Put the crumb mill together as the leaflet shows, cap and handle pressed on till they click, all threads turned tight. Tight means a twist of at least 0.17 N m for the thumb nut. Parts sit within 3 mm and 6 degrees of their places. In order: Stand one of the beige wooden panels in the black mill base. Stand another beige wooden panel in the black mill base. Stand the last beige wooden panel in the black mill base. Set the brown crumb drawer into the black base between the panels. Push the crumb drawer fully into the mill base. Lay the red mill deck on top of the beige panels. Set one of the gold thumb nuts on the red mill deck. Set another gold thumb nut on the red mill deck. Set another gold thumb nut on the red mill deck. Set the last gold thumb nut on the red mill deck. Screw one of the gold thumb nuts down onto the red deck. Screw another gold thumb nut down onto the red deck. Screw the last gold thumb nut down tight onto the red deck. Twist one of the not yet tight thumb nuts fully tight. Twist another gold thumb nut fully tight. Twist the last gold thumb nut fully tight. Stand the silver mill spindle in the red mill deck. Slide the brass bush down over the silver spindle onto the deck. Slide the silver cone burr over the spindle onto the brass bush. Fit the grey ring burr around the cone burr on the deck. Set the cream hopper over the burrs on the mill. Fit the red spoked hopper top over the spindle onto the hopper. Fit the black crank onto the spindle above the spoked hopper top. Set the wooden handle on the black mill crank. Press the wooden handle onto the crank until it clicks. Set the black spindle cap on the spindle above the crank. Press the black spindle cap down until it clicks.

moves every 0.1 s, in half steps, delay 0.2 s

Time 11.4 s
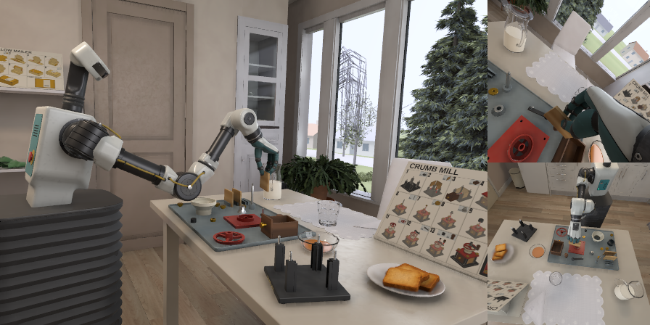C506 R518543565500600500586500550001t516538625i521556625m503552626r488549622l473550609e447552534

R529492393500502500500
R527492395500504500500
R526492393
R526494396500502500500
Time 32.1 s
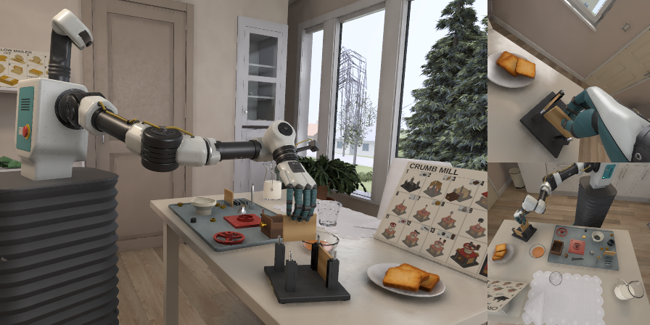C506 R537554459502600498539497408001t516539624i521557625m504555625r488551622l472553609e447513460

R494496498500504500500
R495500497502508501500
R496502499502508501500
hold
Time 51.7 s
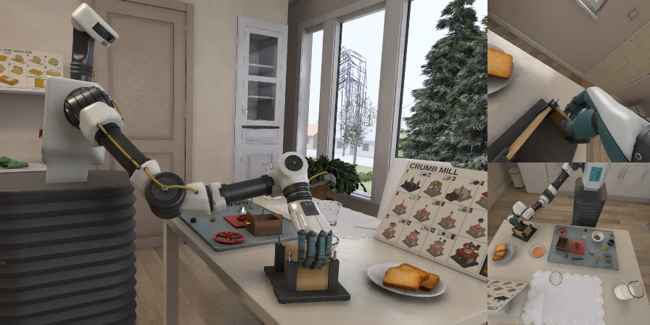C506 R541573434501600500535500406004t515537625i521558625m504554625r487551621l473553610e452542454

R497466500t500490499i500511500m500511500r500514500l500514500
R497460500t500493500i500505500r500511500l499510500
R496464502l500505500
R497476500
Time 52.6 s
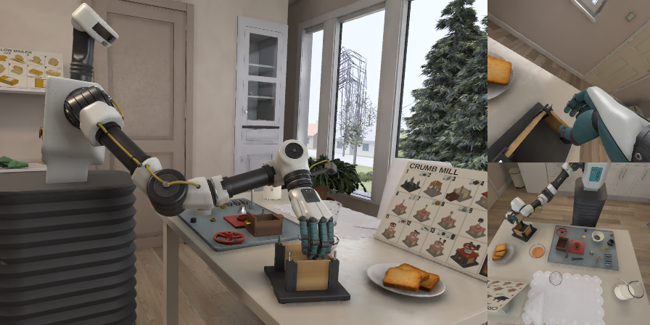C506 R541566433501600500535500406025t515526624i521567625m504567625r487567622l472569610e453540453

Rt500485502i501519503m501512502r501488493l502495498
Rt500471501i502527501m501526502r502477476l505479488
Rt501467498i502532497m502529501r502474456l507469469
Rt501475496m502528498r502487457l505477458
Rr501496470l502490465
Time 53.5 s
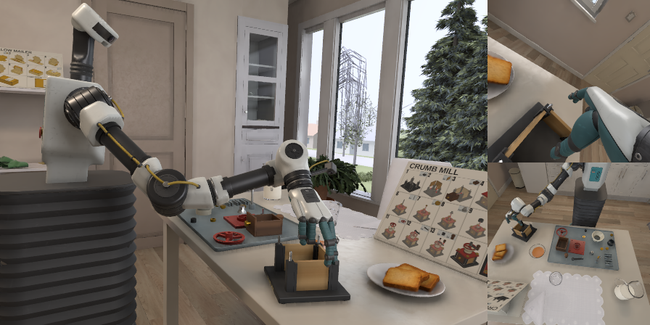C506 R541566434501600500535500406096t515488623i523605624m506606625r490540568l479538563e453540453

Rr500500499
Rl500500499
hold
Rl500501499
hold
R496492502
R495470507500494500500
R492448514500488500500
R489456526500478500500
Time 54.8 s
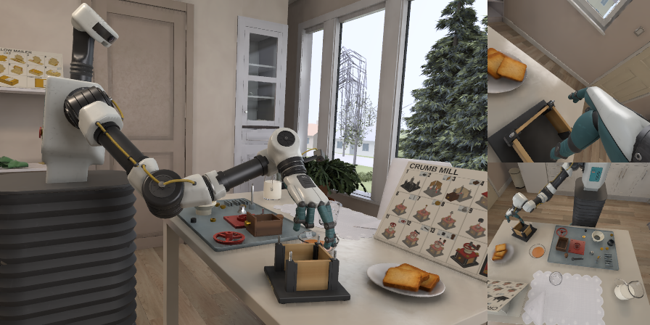C506 R539559440501600500552499415096t515488623i523605624m506606625r490540566l479539560e452540450

R483500545500460500500
R485498546500460500500
R485498546500460500500
R485500546500460500500
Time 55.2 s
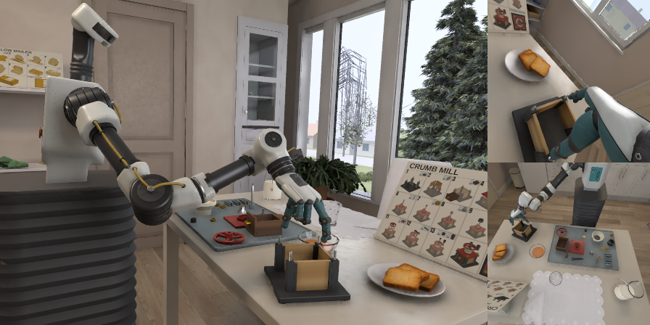C506 R536560449501600500575499433096t515488623i523605624m506606625r490540566l479539560e446543444

R483500545502462501500
R483498545502462501500
R483498545500460500500
R485500546500460500500
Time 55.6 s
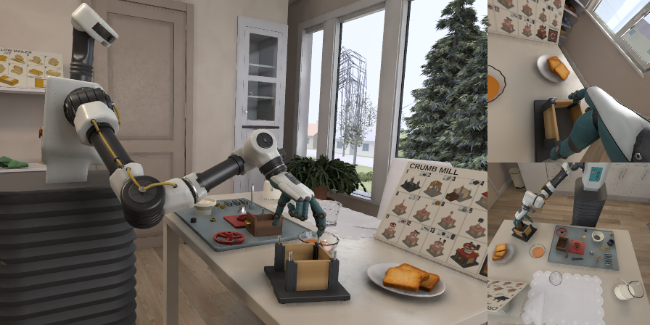C506 R534560459501600500590500457096t515488623i523605624m506606625r490540566l479539560e442543440

R485498546500462500500
R483498545500462500500
R483498545501460498500
R485500546503460500500
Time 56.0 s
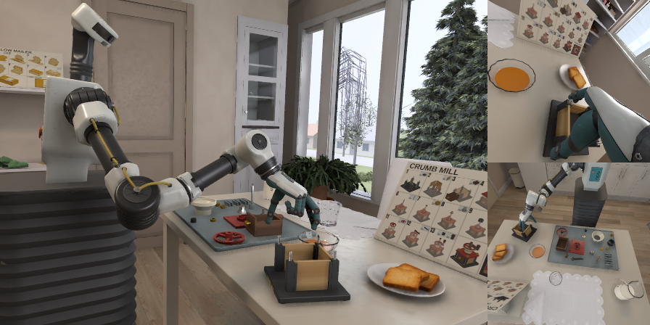C506 R531561468500600500599500485096t515488623i523605624m506606625r490540566l479539560e440543437

R485500546502462501500
R485500546500462500500
R485498546500462500500
R483500545500460500500
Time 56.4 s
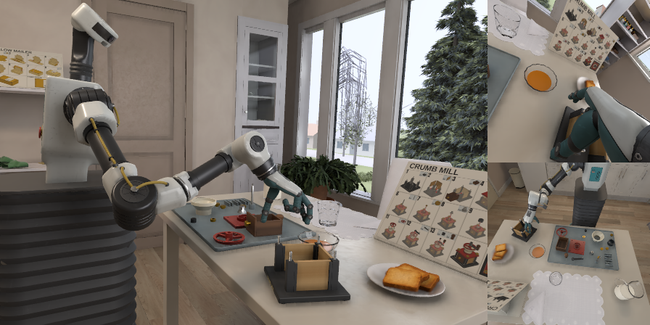C506 R528561476500600501599500510096t515488623i523605624m506606625r490540566l479539560e439543435

R485498546501460498500
R485500546500462500500
R483500545500462500500
R482500546500460500500
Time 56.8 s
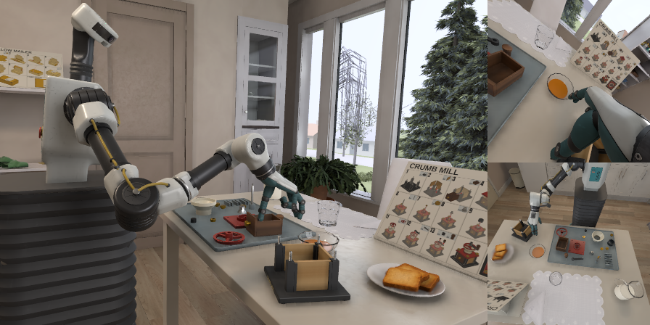C506 R525562487501600500591499542096t515488623i523605624m506606625r490540566l479539560e439544437

R483498545500460500500
R485498546502462501500
R485498546502462501500
R485500546500460500500
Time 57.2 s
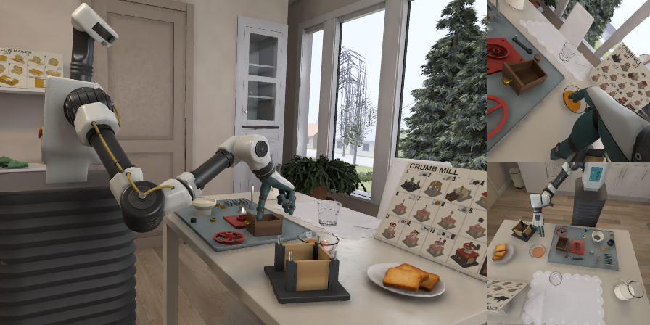C506 R522563496500600500575500566096t515488623i523605624m506606625r490540566l479539560e441547443

R483500545500460500500
R483500545500462500500
R483498545501462498500
R485498546501462498500
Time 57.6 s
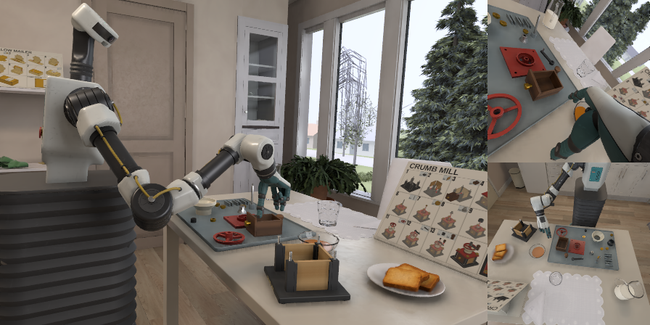C506 R519563506500600500553500585096t515488623i523605624m506606625r490540566l479539560e444549451

R485500546500460500500
R483500545500460500500
R483498545500462500500
R483498545500462500500
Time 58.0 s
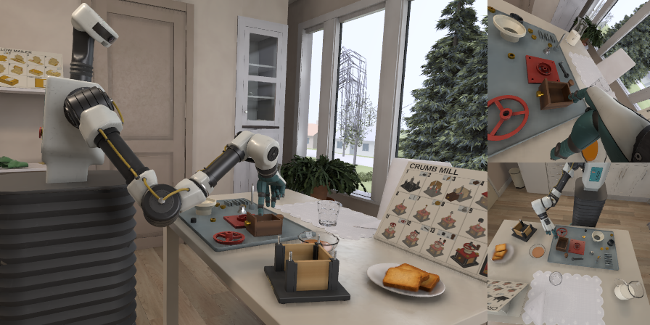C506 R516564515500600501527500596096t515488623i523606624m506606625r490540566l479539560e447551462

R485498546500460500500
R483500545500460500500
R483500545500462500500
R483500545500462500500
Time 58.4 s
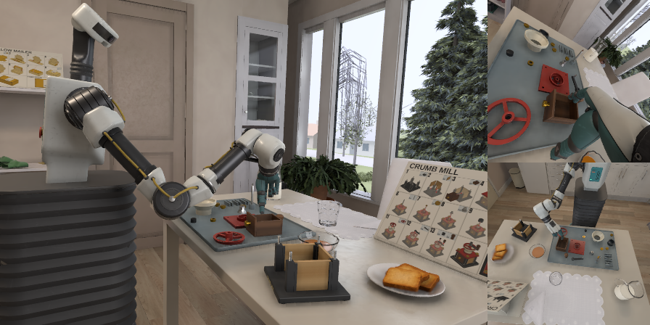C506 R513565525500600501498499600096t515488623i523605624m506606625r490540566l479539560e450551474

R485500543500462500500
R488510535498470499500
R490522525498478499500
R492518514
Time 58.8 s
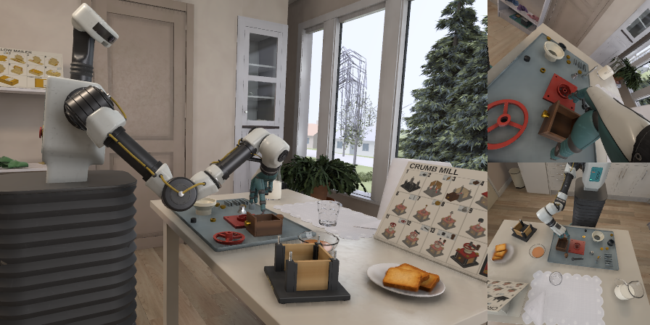C506 R511565533499600501474499597096t515488623i523606624m506606625r490540566l479539560e452548486

R497506505
hold
hold
hold
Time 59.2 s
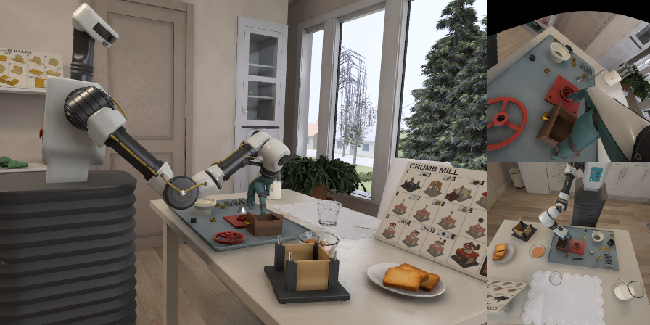C506 R510569536500600500465500594096t515488623i523606624m506606625r490540566l479539560e452548491

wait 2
R497518500
R497540500
R497550500500498500500
R499542502
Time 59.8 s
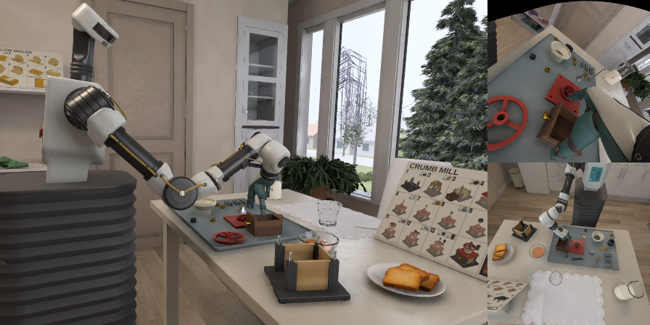C506 R510572536500600500465500594096t515488623i523606624m506606625r490540566l479539560e451549491

R499524502
R497506500
hold
hold
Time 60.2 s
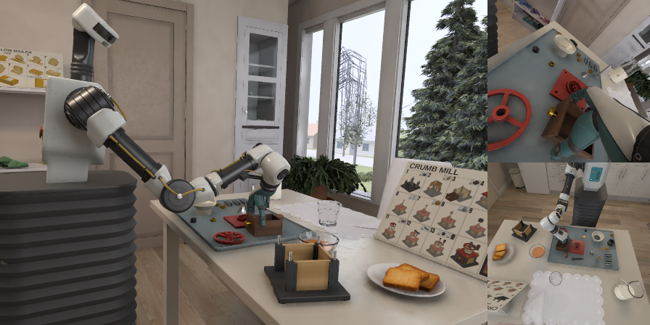C506 R510580536500600500464500593096t515488623i523606624m506606625r490540566l479539560e449550491

hold
R497500500t500508502i500496501m500495500
R497502500t500511502
Ri500494500m500494500
Rt500506500i500495500m500494500
Rt499504500i500495500m500494500
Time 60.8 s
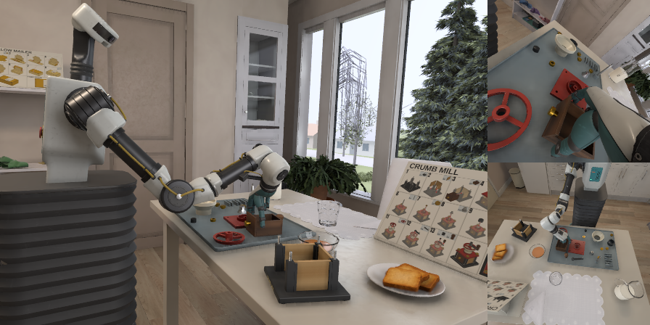C506 R510580536500600500464500593093t515494624i523602625m506602625r490540566l479539560e449551491

Rt499504500i500494500m500494500
R499498502t500506500i500494500m500495500
Rt500502500i501500500m500499500
Rt501510501i500497501m500496500r500500499l500500498
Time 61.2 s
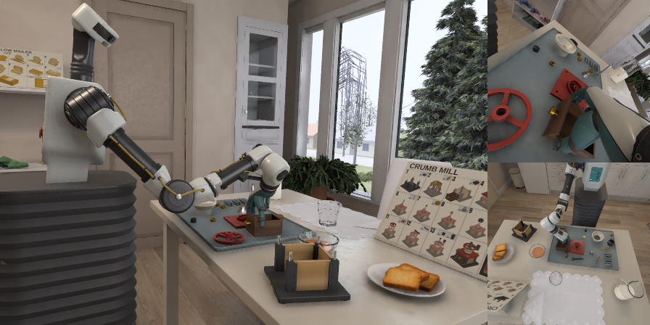C506 R510581536500600500464500593081t515500624i523596625m506596625r490540566l479539560e449551491

Rt501519500i500493501m500492500r500500497l500500497
R497494500t501525500i499488501m500489500l501500497
R497478500r500500497l501500497
R497462500501500498500i499487501m500488500r500500497
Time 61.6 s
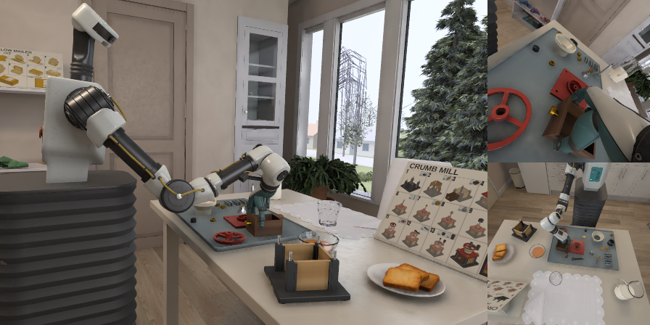C506 R510581536500600500464500593078t515502624i524595625m506595625r490540564l479539558e449551491

R497454500t501524499l501500497
R497456500r500500497
R497470500i499488501l500500498
Rm500488499r500501497l500500498
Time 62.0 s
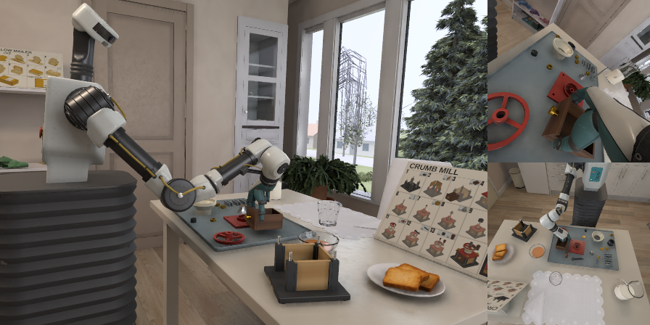C506 R510574536500600500464500593077t515502625i524595625m506595625r490540561l479539555e450550491

hold
hold
R501488474500502500500t500524499r500501498l500501499
R503480443500504500500
R505472416500506500500
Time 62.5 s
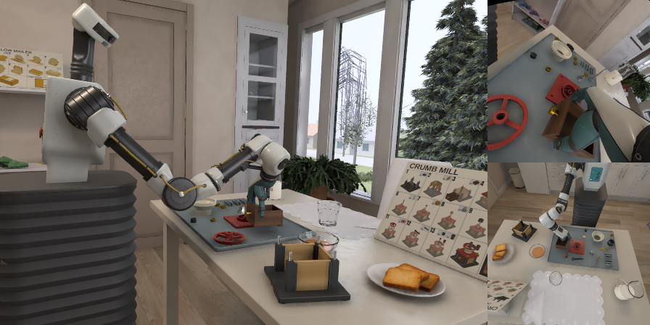C506 R510572536500600500464500593077t515502625i524595625m506595625r490540558l479539553e451549491

R506470401500506500500r499501499l500501499
R506468397500506500500
R506466394500506500500
R506466394500506500500
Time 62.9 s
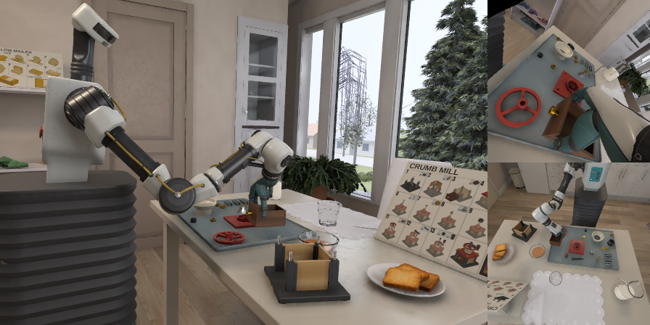C506 R511568520500600500468500595077t515502625i524595625m506595625r490541557l479540552e453548475

R507466393501506498500
R507466395501506498500
R507466395500506500500
R506466394500506500500
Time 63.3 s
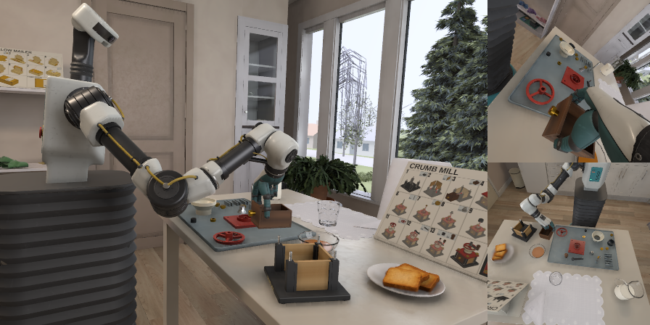C506 R513561497501600501472500596077t515502625i524595625m506595625r490542556l478541551e453540451

R507466393500506500500
R506466394500506500500
R507466393498508499500
R506466394498508499500
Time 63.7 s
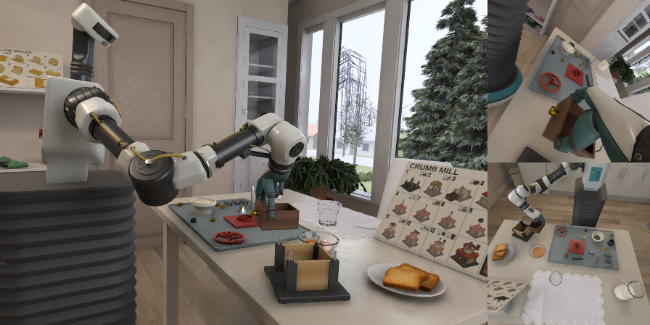C506 R515555475501600501476499597077t515502625i524595625m506595625r490542556l478541551e450526432

R506472397500506500500
R505496409500504500500
R502526428498504499500
R499546460
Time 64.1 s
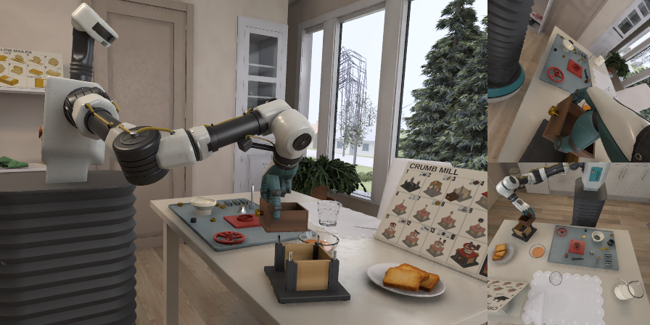C506 R517549452501600501481499598077t515502625i524595625m506595625r490542556l478541551e447513422

R498548486
R497530500
hold
hold
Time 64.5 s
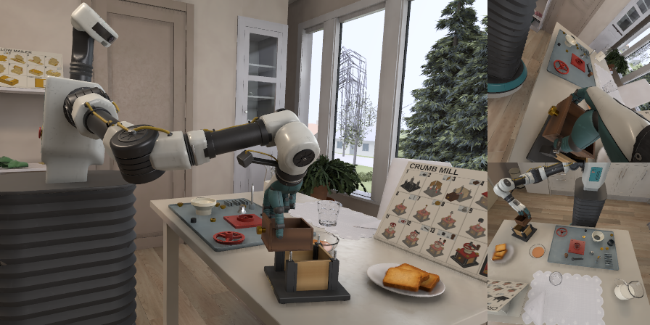C506 R518557442502600501483500598077t515502625i524595625m506595625r490542556l478541551e446514422

hold
hold
R494502501t502524499r500501499l500501500
R493508503500502500500
R495510504
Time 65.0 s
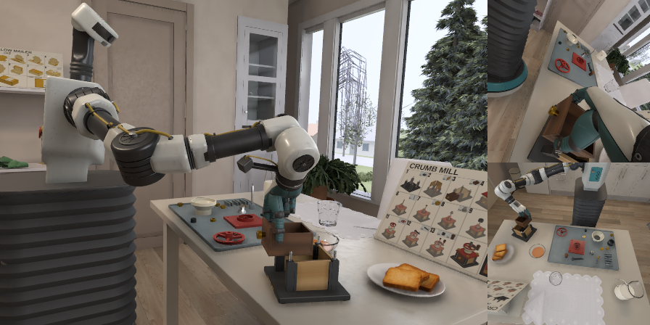C506 R518559442502600500483500598077t515502625i524595625m506595625r490542556l478541551e446514422

R496510502
hold
hold
hold
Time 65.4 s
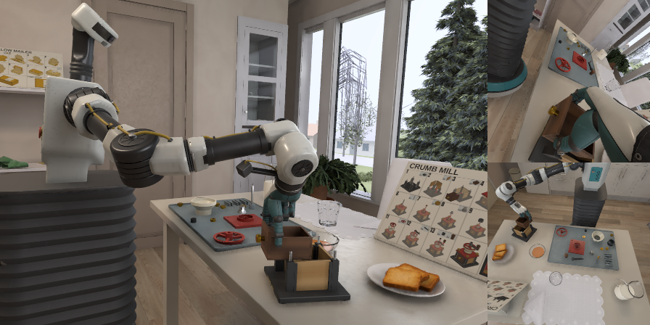C506 R518561443501600500484500599077t516502625i524595625m506595625r490543556l478542551e446515422

hold
hold
R494496501
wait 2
R496494502
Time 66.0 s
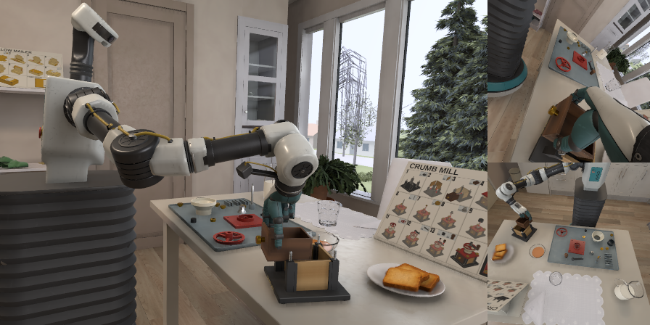C506 R518562443501600500484500599077t516502625i523595625m506595625r490543556l478542551e446515422

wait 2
R494516501t500524499
R494538501
R497552500
R497550500
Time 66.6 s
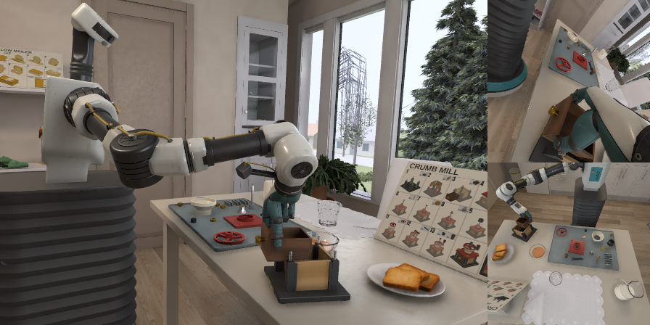C506 R518563443502600500484500599077t516502625i523595625m506595625r490543556l478542551e445516422

R496538502
R494526501
R496520502
R496516502
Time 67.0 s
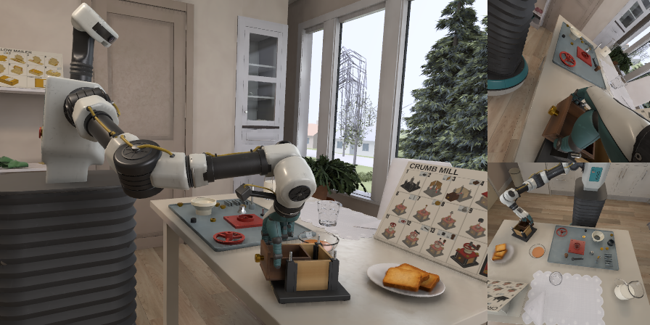C506 R518574443501600500484500599077t515502625i523595625m506595625r490543556l478542551e446521425

R497508500
hold
hold
Rt500518500i500491501m500491500
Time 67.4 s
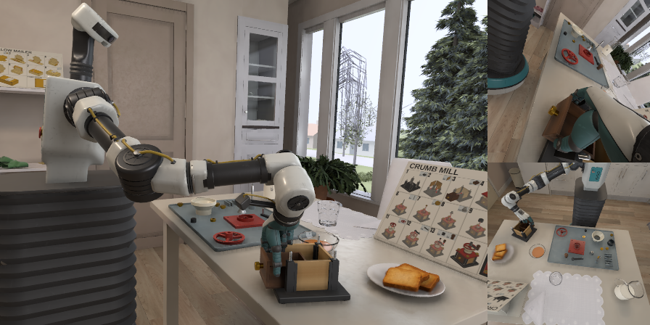C506 R518578443501600500484500599077t515502625i524595625m506595625r490543556l478542551e446524426

R496494502t500506500i500497500m500497500
Rt500499500i500501500m500501500
Rt500497500i500503500m500503500
Rt500496500i500505500m500505500
Rt500487498i500508500m500512500r500500503l501498502
Ri500505500m500509500r500499503l500499503
R497492500t500492499i500505499r500498507l501498506
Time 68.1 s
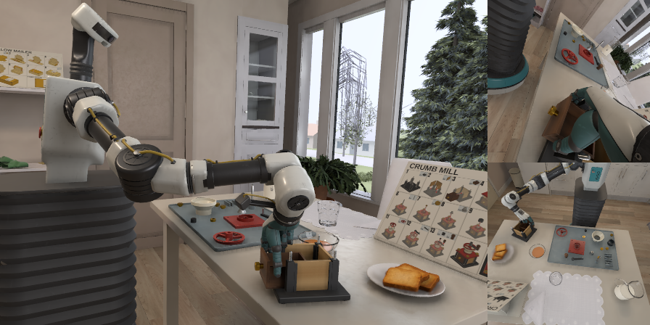C506 R518578443502600500484500599086t515498624i524599625m507599625r490543556l478542551e446524426

R495474507r500499503l500499504
R495456518r500500502
R492462550501500496500r500500502l500500502
R490482581504500488500
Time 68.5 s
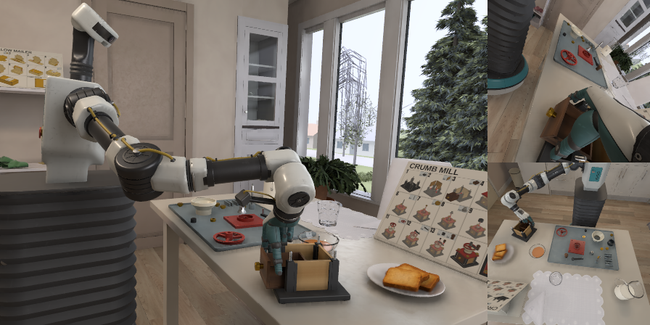C506 R518575444501600500484500599096t515487623i524604625m507606625r490541561l478539556e446523426

R509508575505500479500
R539526549505500472500r500500502l501500502
R558524526504500476500r500500502
R561512514502500487500
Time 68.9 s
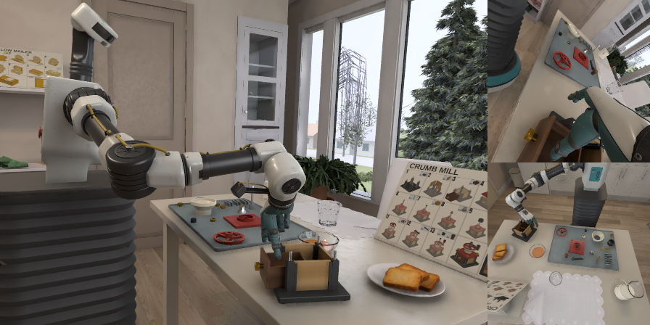C506 R520574457512599502483500599096t515488623i524604625m507607625r490541563l478539558e443521422

R551502511r500499501
R541498511r500499501
R534494507
R533494506
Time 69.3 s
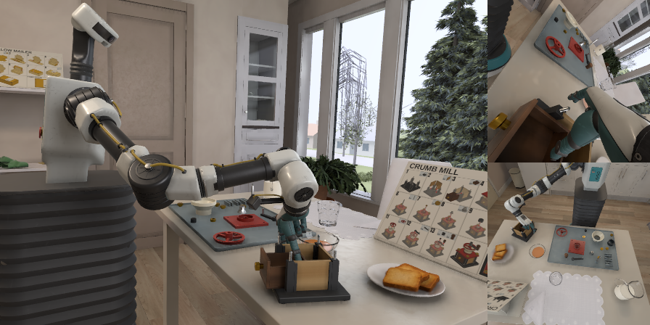C506 R532577460520598504483500599096t515488623i524604625m507607625r490540565l479539560e449530435

R533496506
R531496507
R518496505
hold
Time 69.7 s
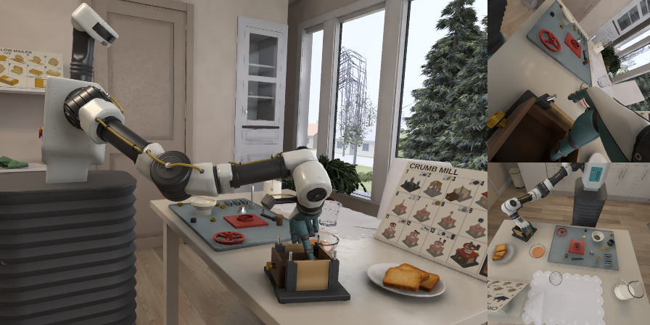C506 R540577461520598504483500599096t516488623i524604625m507606625r490540566l479539560e458529447

hold
R497496500
hold
hold
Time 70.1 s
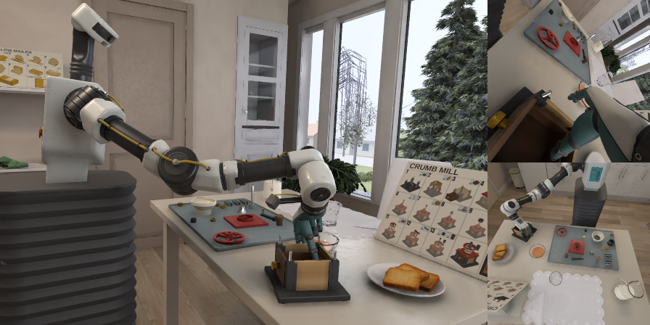C506 R542577462521598504483500599096t515488623i524604625m507607625r490540566l479539560e462526451

hold
R493476500
R493456500
R491440499
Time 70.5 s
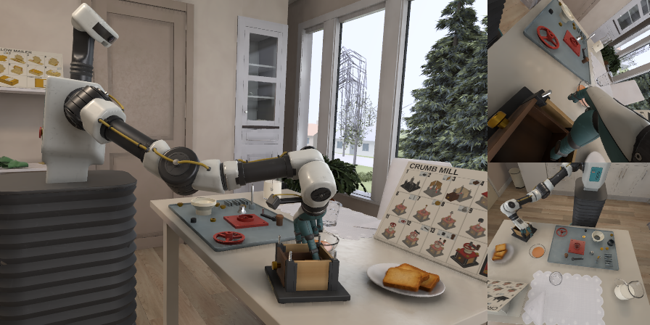C506 R542577462521598504483500599096t515488623i524604625m507607625r490540566l479539560e462526451

R490436500
R490442500
R493454503
R494472501
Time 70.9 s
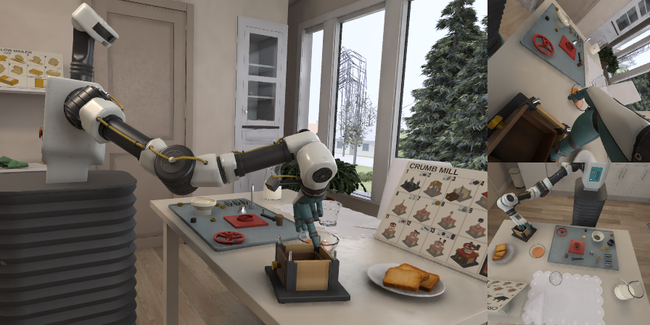C506 R541565462521598503483500599096t515488623i524604625m507607625r490540566l479539560e461525447

hold
hold
hold
hold
B499501501
